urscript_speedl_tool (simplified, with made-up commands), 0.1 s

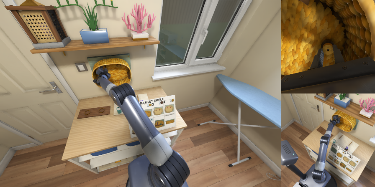R -339 418 791, -26 0 97, -65 -74 -17, 29. Base. Head -14 43. Camera 810, 0 68 73, 100 0 0

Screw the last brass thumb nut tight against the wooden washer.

speedl(in_tool([0.000, 0.000, 0.000, 0.00, 0.00, 0.00]), a=5)
rq_move(153)
set_base([0.000, 0.000, 0.00])
set_head([0.00, 0.00])
